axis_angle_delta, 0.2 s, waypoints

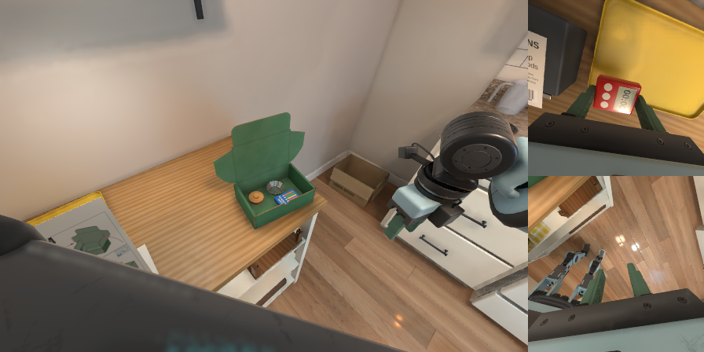R 386 -190 225, 1 0 -100, 57 -82 0, 40. L 160 765 76, 0 0 -100, 89 -46 0, 69. Base. Head 15 44. Camera 95 21 593, 69 19 -69, 26 -97 0

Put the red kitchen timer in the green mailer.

right position: 0.0 0.0 0.0
left position: 0.0 -0.1 0.2; rotation: 0.92 0.39 0.07 0.2; gripper: 6.2
base: 0.0 0.0 0.0
